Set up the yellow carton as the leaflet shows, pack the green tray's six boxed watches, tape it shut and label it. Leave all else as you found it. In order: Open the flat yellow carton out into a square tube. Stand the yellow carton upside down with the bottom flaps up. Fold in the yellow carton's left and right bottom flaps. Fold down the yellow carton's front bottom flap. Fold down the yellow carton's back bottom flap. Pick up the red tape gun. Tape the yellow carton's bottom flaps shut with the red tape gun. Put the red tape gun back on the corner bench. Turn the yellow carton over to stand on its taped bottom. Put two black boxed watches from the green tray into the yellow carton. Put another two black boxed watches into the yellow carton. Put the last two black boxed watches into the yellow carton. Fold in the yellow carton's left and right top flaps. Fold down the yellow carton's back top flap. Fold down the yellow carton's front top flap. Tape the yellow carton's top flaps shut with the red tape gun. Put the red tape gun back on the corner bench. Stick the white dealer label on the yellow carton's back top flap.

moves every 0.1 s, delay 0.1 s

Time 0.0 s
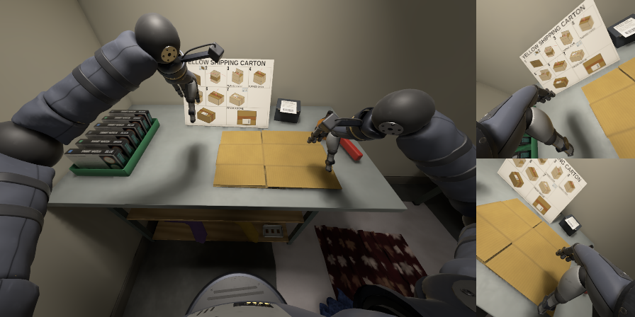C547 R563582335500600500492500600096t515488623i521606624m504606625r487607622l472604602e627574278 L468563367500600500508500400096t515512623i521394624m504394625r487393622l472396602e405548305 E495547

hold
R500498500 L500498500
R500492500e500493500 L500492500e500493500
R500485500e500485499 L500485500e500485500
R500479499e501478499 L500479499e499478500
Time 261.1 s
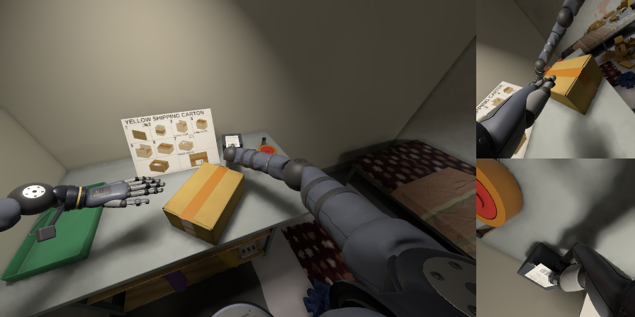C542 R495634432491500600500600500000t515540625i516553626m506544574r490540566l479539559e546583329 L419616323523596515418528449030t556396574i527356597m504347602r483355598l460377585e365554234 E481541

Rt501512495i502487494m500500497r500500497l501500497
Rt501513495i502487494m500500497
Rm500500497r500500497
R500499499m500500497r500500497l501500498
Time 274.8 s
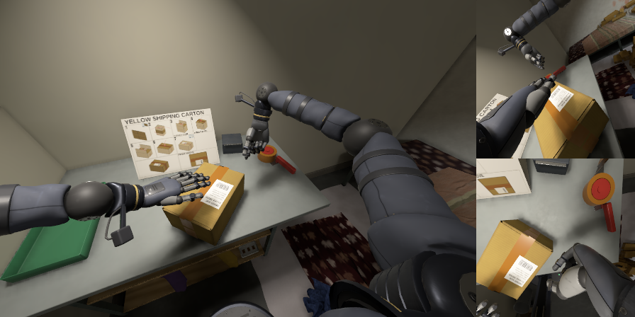C542 R510594365459553426525585546010t515529624i515564626m507543574r490540566l478539560e579553331 L460605318519597517427526437029t556396574i527357597m504347602r483355597l460377585e376527254 E481541

hold
hold
hold
hold
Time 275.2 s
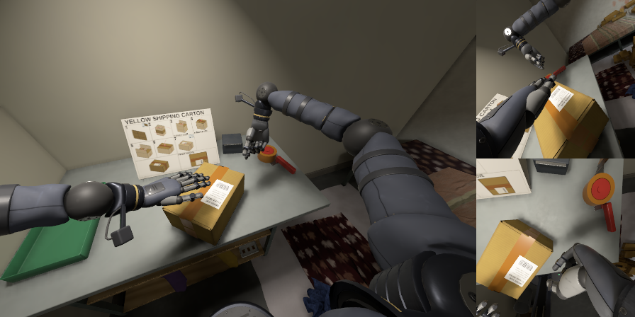C542 R510593365459553426525585546010t515529624i515564626m507543574r490540566l478539560e579553331 L460605318519597517427526437029t556396574i527357597m504347602r483355597l460377585e376527254 E481541

hold
hold
hold
hold
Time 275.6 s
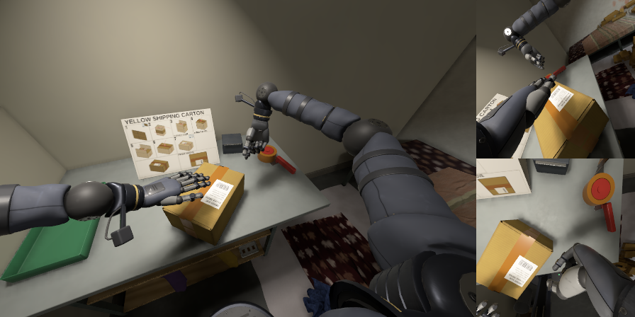C542 R510594365459553426525585546010t515529624i515564626m507543574r490540566l478539560e579553331 L460605318519597517427526437029t556396574i527357597m504347602r483355597l460377585e376527254 E481541

done
